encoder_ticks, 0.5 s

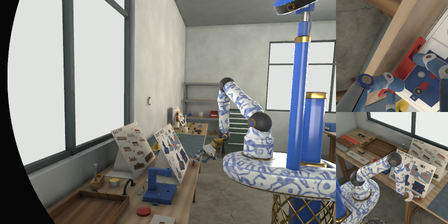R joints 52 48 -5 132 -60 -44 2, 394 -258 26, 66 2 -76, 75 4 66, 55, tips 0 12 126, 42 22 148, -42 21 148. Torso joints 582. Base. Camera 230 1152 485, 26 -96 -9, -96 -26 2
2641,2599,1987,3545,1368,1544,2075,55,0,12,126,42,22,148,-42,21,148,582,0,0,2048

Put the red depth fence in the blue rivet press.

2647,2543,1990,3562,1322,1566,2120,40,0,12,125,34,19,147,-33,19,147,582,0,0,2048
